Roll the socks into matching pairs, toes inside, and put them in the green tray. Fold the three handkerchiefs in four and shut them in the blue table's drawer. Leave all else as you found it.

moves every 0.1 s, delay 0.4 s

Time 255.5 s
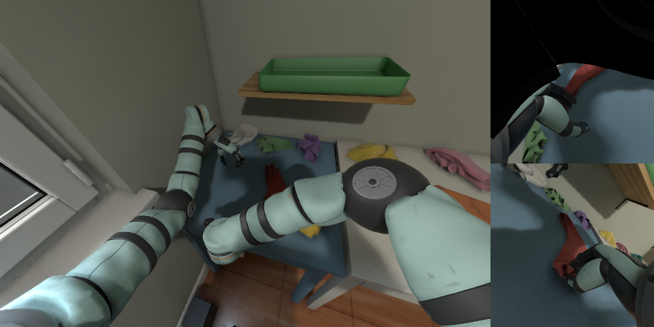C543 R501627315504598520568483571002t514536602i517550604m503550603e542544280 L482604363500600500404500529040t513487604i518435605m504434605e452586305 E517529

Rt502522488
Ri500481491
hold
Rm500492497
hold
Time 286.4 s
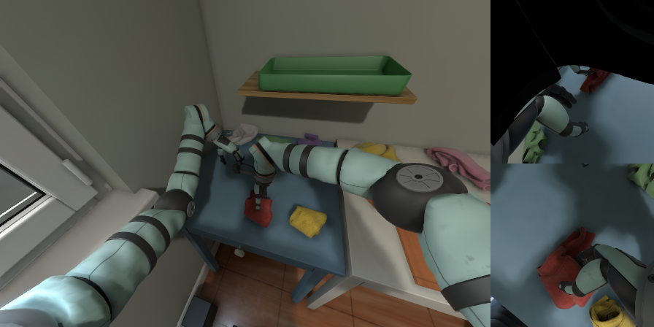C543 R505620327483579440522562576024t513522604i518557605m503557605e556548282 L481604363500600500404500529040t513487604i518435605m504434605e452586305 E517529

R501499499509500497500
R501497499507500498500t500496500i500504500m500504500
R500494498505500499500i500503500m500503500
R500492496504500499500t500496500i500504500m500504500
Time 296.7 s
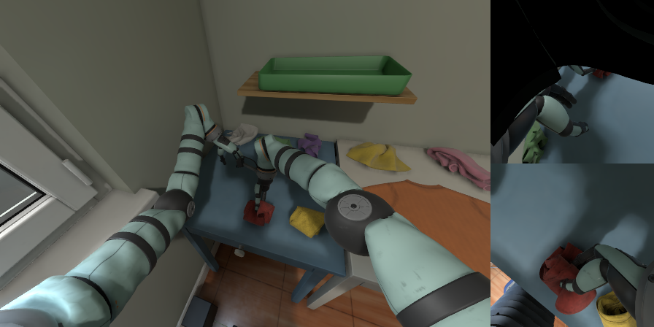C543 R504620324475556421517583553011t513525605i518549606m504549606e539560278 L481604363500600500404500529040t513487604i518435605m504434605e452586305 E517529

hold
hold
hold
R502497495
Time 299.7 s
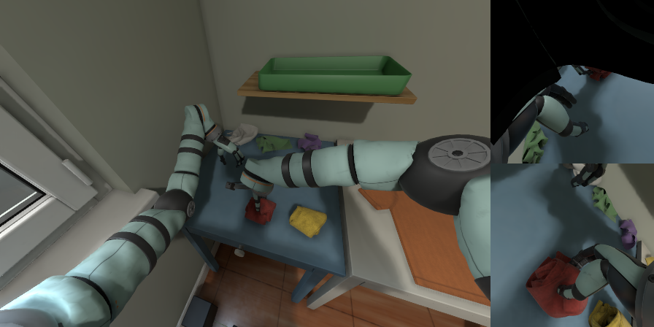C543 R506620329492596474529527592038t512515604i518565605m503565605e559538281 L481604363500600500404500529040t513487604i518435605m504434605e452586305 E517529

R501491498
R501494498
hold
hold
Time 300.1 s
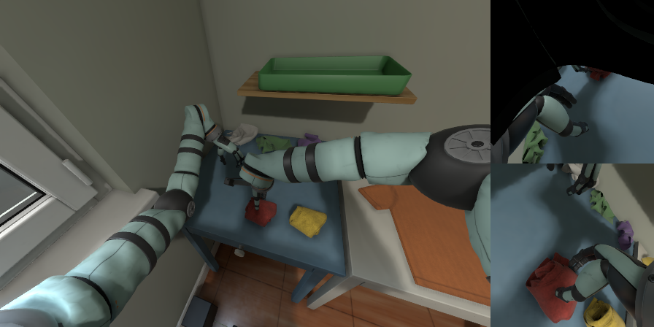C543 R506615328491596473529528591047t513510604i518569605m503569605e560534280 L481604363500600500404500529040t513487604i518435605m504434605e452586305 E517529

hold
hold
R500499499
R500499500
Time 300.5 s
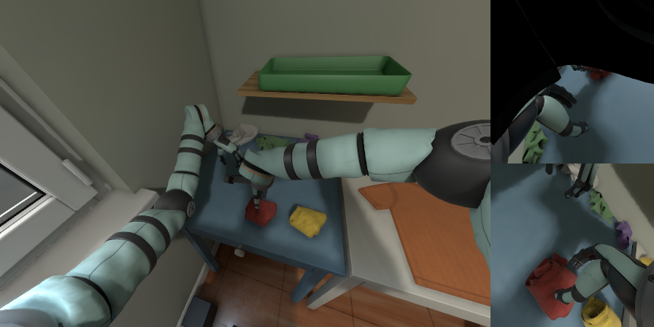C543 R506613328492596473529529591053t512507604i518572605m503572605e560533280 L481604363500600500404500529040t513487604i518435605m504434605e452586305 E517529

R500499501
hold
hold
R500498498
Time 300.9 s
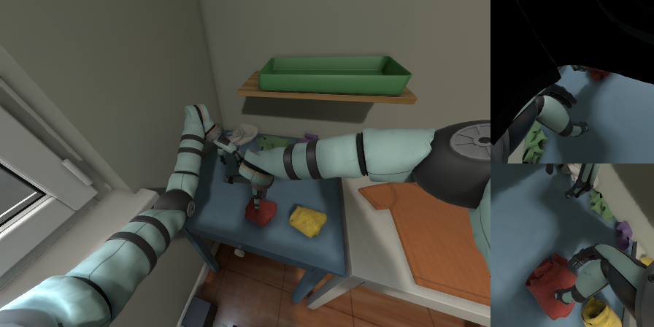C543 R506614328492596473529529591053t512507604i518572605m503572605e560533280 L481604363500600500404500529040t513487604i518435605m504434605e452586305 E517529

R500498497502501500500t500498500i500502500m500502500
R499498497504502499500t500496500i500504500m500504500
R498498497506502498500t500498500i500501500m500501500
R497498495507502498500t500494500i500505500m500505500e496500500
R497498495508502497500t500498500i500501500m500501500
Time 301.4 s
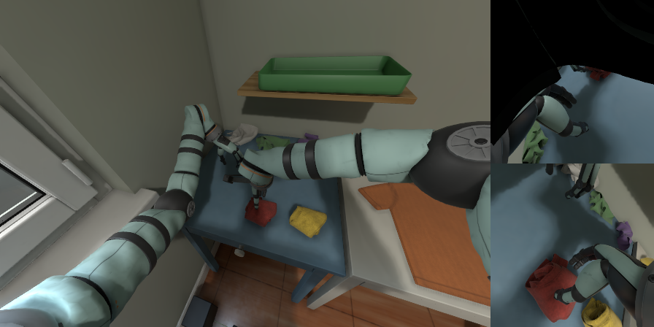C543 R505614328491596473530528591053t512507604i518572605m503572605e559533280 L481604363500600500404500529040t513487604i518435605m504434605e452586305 E517529

R498498495508502497500t500493500i500507500m500507500
R497498495508502497500t500499500i500501500m500501500
R497498495508502497500t500494500i500506500m500506500
R498499495508502497500t500498500i500501500m500502500
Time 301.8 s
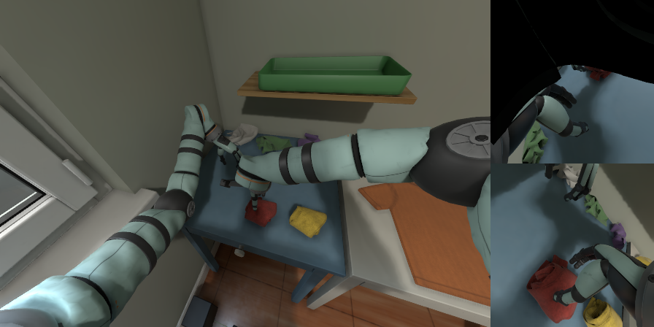C543 R504614327494598482533519592061t512503604i518576605m503576605e557532280 L481604363500600500404500529040t513487604i518435605m504434605e452586305 E517529

R499500495507501497500t501493500i500507500m500507500
R499501496506500498500t501498500i500501500m500502500
R499506497505500498500t500494499i500506499m500507500
R500512497505500498500t500498500i500502500m500503500
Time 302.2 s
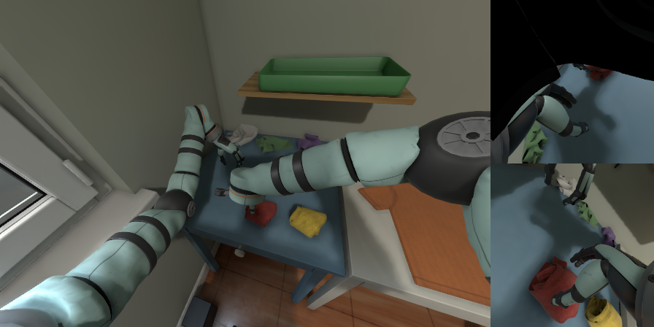C543 R503614327497600493536507593068t512499604i518580605m503579605e554530280 L481604363500600500404500529040t513487604i518435605m504434605e452586305 E517529

R500513497505500498500t500496499i500504499m500504500
R500512497504500498500m500502500
R500510498503500499500
R500508498503500499500
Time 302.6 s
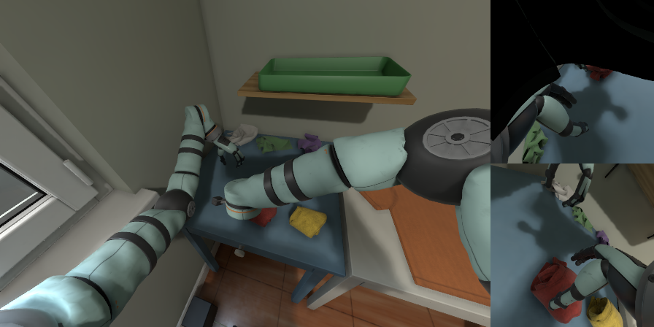C543 R503616326501600504537496593081t513493604i518586605m503586605e550530280 L481604363500600500404500529040t513487604i518435605m504434605e452586305 E517529

R501505498503500499500
R501502499t500501501i500501500m500499500
R500501499501500500500
Rt500503501i500499500m500498500
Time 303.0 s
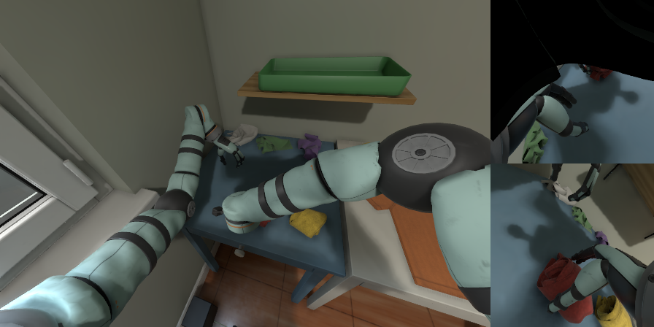C543 R502622325504599509537490592081t513490603i518586605m503589606e546534280 L482604363500600500404500529040t513487604i518435605m504434605e452586305 E517529

Rt500505501i500499500m501500500
Rt500515503i499492502m500496500
R501498499501500500500t500504500i500497500m500496500
Rt500503500i500495500m500496500
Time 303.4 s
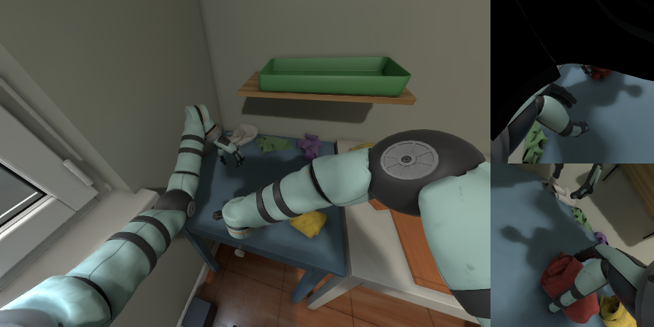C543 R502624325504599512537487592081t513491604i518587605m503588605e546535280 L481604363500600500404500529040t513487604i518435605m504434605e452586305 E517529

R501499499t500499499m500496500
Rt500502500i500497500m500495500
Rt500503500i500496500
R501498500i500496500m500495500
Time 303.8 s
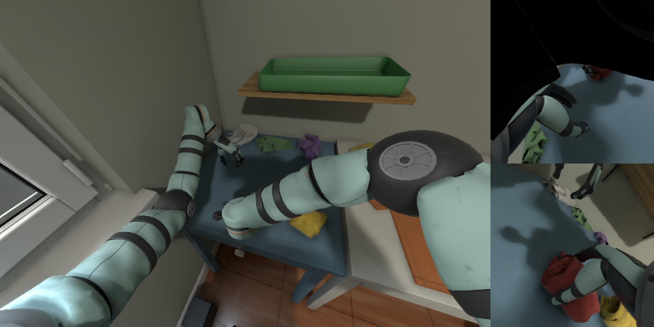C543 R502624325504599513537487592071t513500606i518581606m503585605e545534280 L481604363500600500404500529040t513487604i518435605m504434605e452586305 E517529

Rt500503500m500495500
R501499499501500499500t500505500i500496500m500495500
Rt500502500i500496500m500495500
R500498499t500504500i500494500m500493500
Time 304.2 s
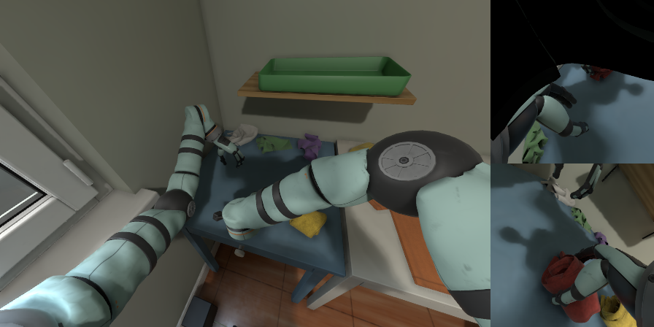C543 R502624325504599513537487592065t513501605i518577606m503580605e546535280 L481604363500600500404500529040t513487604i518435605m504434605e452586305 E517529

Rt500508500m500495500
Rt500509500i500494500m500493500
R501498498501500500500t500509500
Rt500509500i500495500m500495500
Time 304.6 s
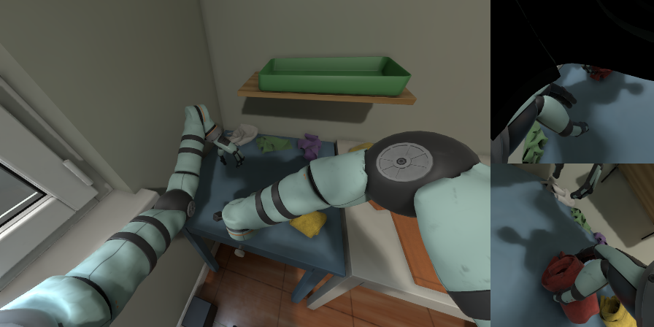C543 R503624326505599513537486592057t513504605i518573606m504574605e545535280 L481604363500600500404500529040t513487604i518435605m504434605e452586305 E517529

Rt500503500i500495500m500495500
Rt500503500i500495500m500495500
Rt500503500i500495500m500494500
Rt500513498i500493499m500496499
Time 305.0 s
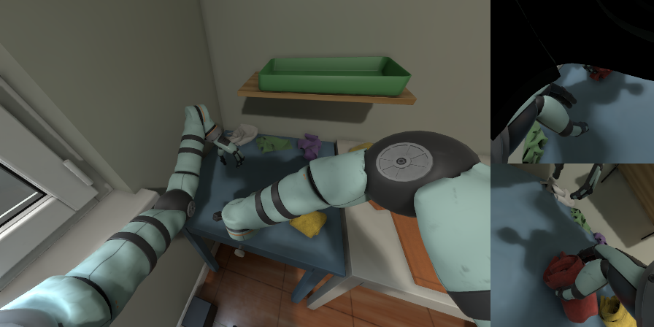C543 R503624326505599514537485592043t513512605i518567606m504568606e545534280 L481604363500600500404500529040t513487604i518435605m504434605e452586305 E517529

Rt502525492i499485496m500492497
Rt502528490i499483495m500491497
Rt501514495i500490497m500494498
Rt500503500i500497500m500498501
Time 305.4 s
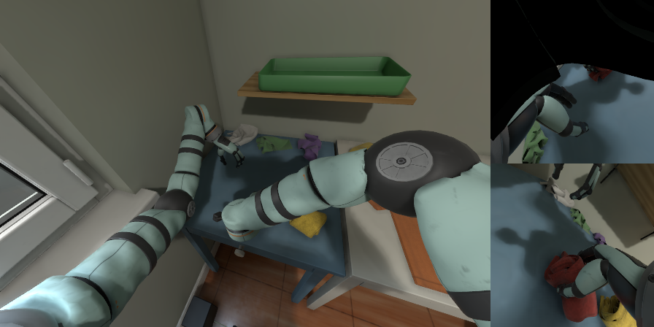C543 R503624326505599514537485592032t513517605i518561606m504561606e545534280 L481604363500600500404500529040t513487604i518435605m504434605e452586305 E517529

Rt500495502i500502501m500501501
Rt499492502i500503501m500502501
Rt500495502i500502501m500500501
R500497499
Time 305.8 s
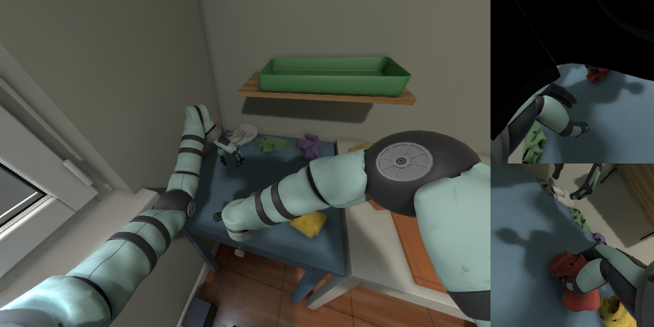C543 R503624326505599514537485592011t513531602i517553604m504556603e545534280 L481604363500600500404500529040t513487604i518435605m504434605e452586305 E517529

R500495499m500499500
R501492500t500501500i500499500
R502489500i500498500m500499500
R502486500m500499500
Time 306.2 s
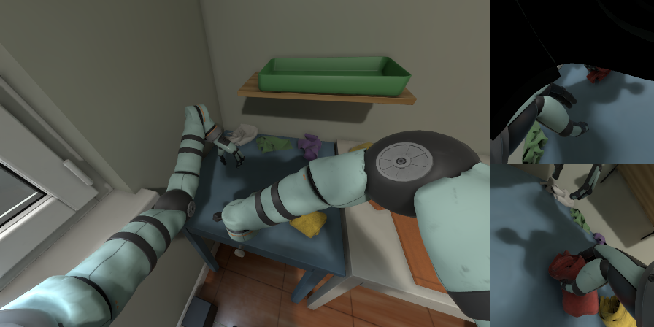C543 R503624326505599514537485592020t513524604i517556605m503557605e545534280 L481604363500600500404500529040t513487604i518435605m504434605e452586305 E517529

R502483501
R501482501
R501482501
R502483501m500499500
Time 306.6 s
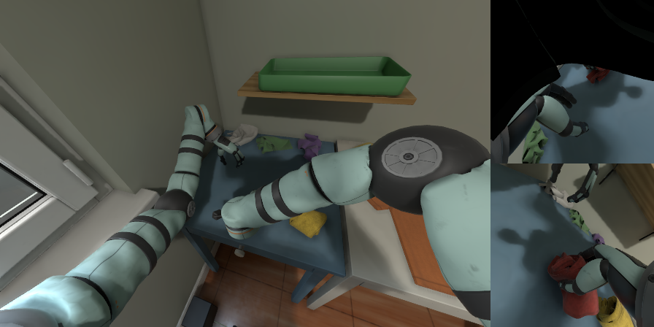C543 R503620326505599514537485592019t513524605i517555605m503557605e546531279 L481604363500600500404500529040t513487604i518435605m504434605e452586305 E517529

R502485501
R501487500t500501500
R501490499
R501494499
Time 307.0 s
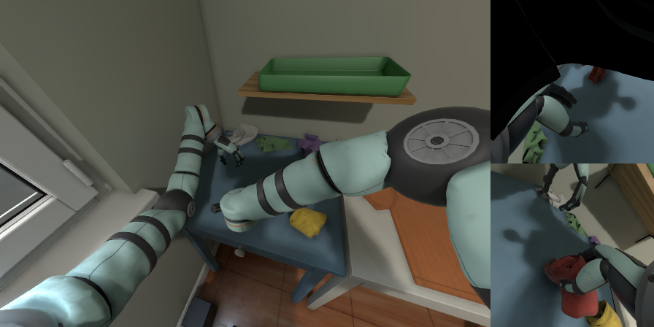C543 R503613327505599514536485592019t513524605i517555606m503556605e547526278 L481604363500600500404500529040t513487604i518435605m504434605e452586305 E517529

Rt500502500
hold
Ri500499500m500499500
hold
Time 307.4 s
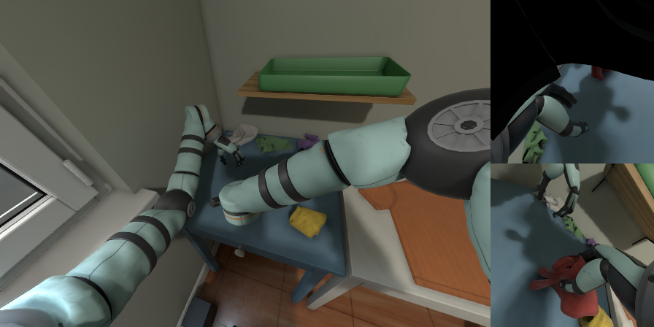C543 R504609327505599514536485592019t513524605i517555606m503556606e548524277 L481604363500600500404500529040t513487604i518435605m504434605e452586305 E517529

Rm500498500
R501497499i500499500 L501497498
R501493499501500500500t500502499e499497499 L500492498e504491500
R500486498i500498499e496489495 L500485498e508481498
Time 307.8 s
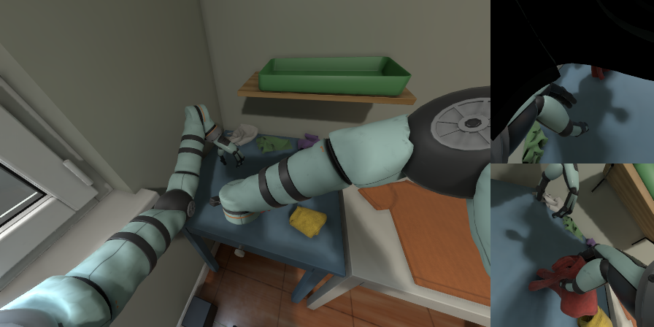C543 R504609327505599514537485592018t513525605i517555606m503556606e548523277 L481604363500600500404500529040t513487604i518435605m504434605e452586305 E517529

R500479498e493481492 L500478497501500500500e511470496
R501475498i500499500e493478491 L500474497e512463495
R501472498501500500500e494476491 L499471497e512460496
R501474498e495479492 L500474497e511461496
R501478499e496482493 L501477499e509461496
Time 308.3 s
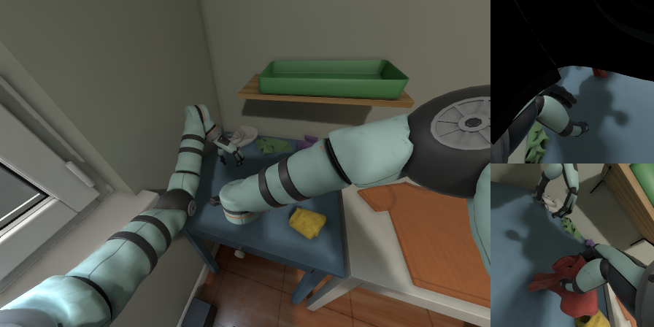C542 R504608329506599515537484592016t513526604i517553605m503555606e547521277 L482604365500600500404500529040t513487604i518435605m504434605e454583306 E517529

R501480500e496483494 L501479499e508462496
R501481499e496484494 L500480498e507464496
R500480498500500500500e497484494 L500480497e505464496
R500480498e497485495 L500480497e503463497
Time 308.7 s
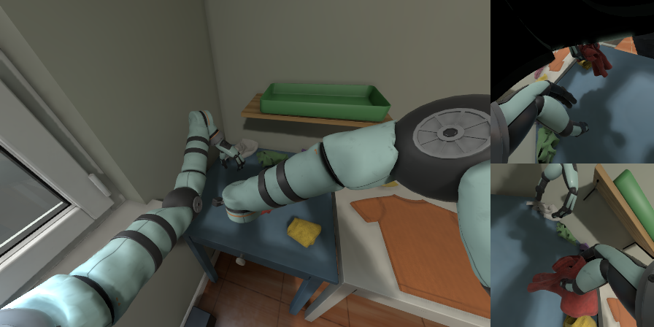C539 R506609336506599516537483591016t513526604i517554606m503555606e547522279 L484604372501600501404500529040t513487604i518435605m504434605e461578311 E517529

R501480499e497485495 L500480497e500462497
R501480499e497484495 L500479497e498460498
R501479499e497483495 L499479497e495458499
R501479499e497483495 L500478497e490455500
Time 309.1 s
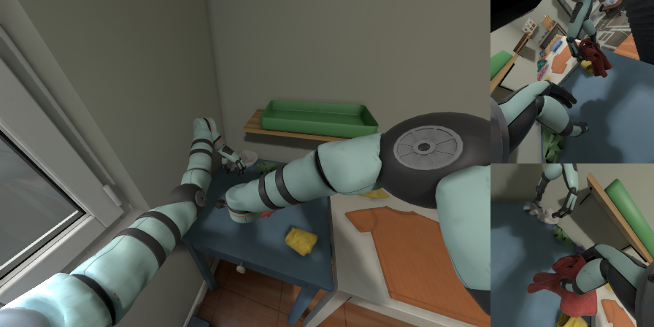C537 R508611341506599516537483591016t513526604i517554606m503555606e547524282 L486606377501600501404500529040t513487604i518435605m504434605e464573315 E517529

R501478499e496482495 L500477497e486453501
R501479499e496483495 L501473496e474443503
R500484498499500500500e496486496 L501473495502500500500e478453500
R500489499e496491498 L500480495e492476497
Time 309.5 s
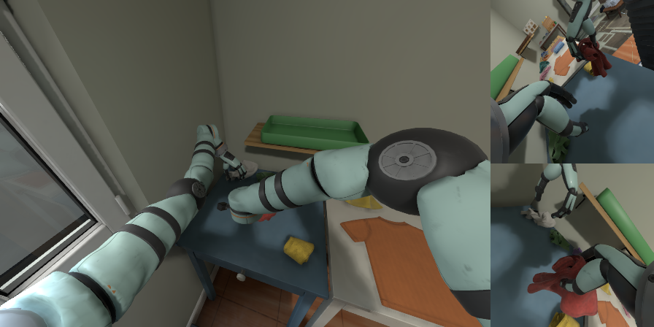C535 R510613346506599515537483591016t513526604i517554606m503555606e547528284 L488609382501600501404500529040t513487604i518435605m504434605e465570319 E517529

Re498497499 L500491496e499493497
R502499499 L501497497e501501500
hold
hold
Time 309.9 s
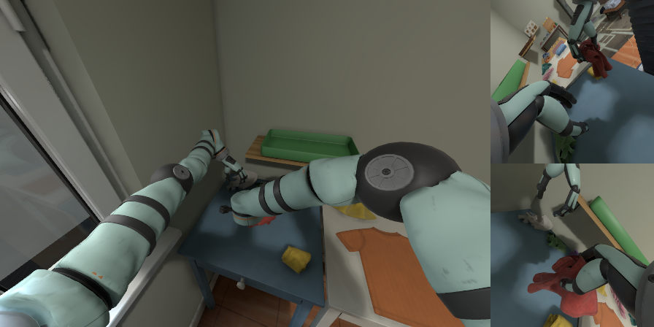C532 R511617351506599514537484591016t513526604i517554606m503555606e546531287 L490610387501600502404500530040t513487604i518435605m504434605e458559324 E517529

hold
hold
hold
hold
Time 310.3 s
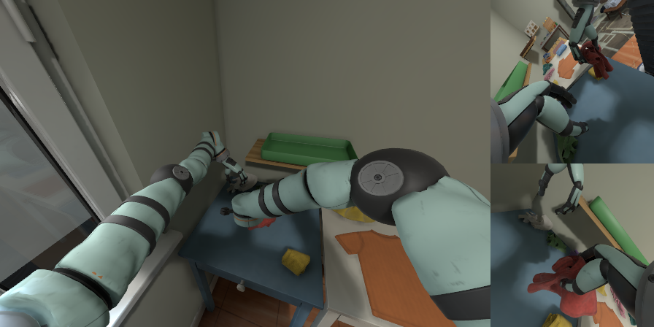C532 R512618352506599514538484591016t513526604i517554606m503555606e546531287 L490610387501600502404500530040t513487604i518435605m504434605e458559324 E517529

hold
R504495499
R507490498
R512483497
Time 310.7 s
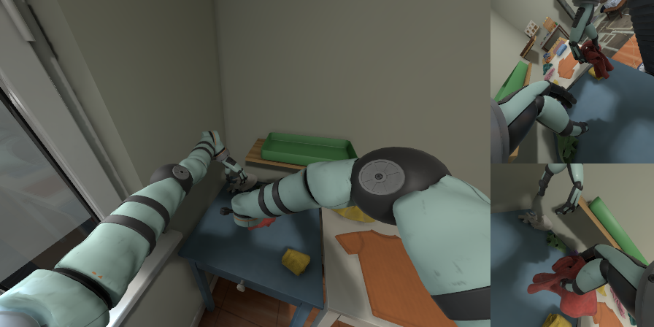C532 R512617352506599515537484591016t513526604i517554606m503555606e546531287 L490609387501600502404500529040t513487604i518435605m504434605e458559324 E517529

R517478497501501500500
R521473497
R524471497501501500500
R526469497501501499500
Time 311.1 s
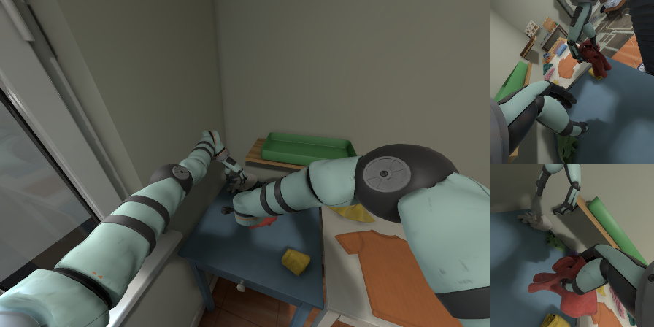C532 R514615351506599515537484591016t513526604i517554606m503555606e549528286 L490610387501600502404500529040t513487604i518435605m504434605e458559324 E517529

R526469497501501499500
R525470497501501499500
R524472497501501499500
R524474497501501500500
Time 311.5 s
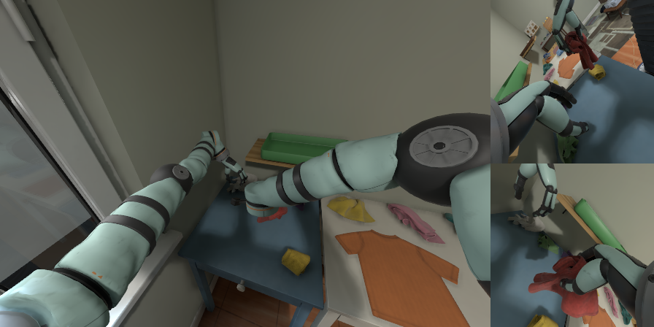C532 R521606351506599516539483591016t513526604i517554606m503555606e555520284 L490609387501600502404500529040t513487604i518435605m504434605e458559324 E517529

R525475498501501500500
R527474498501501499500
R529472498501501499500
R529472498501502499500
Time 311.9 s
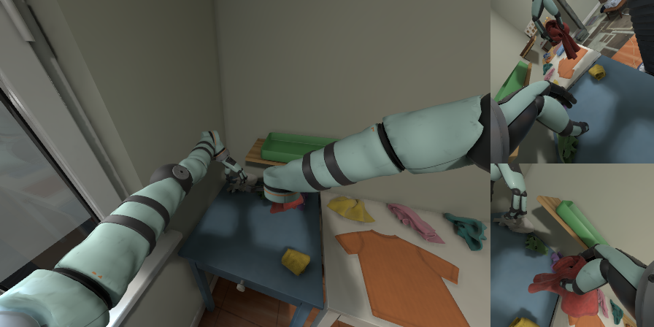C532 R534592350507598518539480590016t513526604i517554606m503555606e566508277 L490609387501600502404500529040t513487604i518435605m504434605e458559324 E517529

R529472498502502499500
R529473499
R529474499501501499500
R527476499501501499500
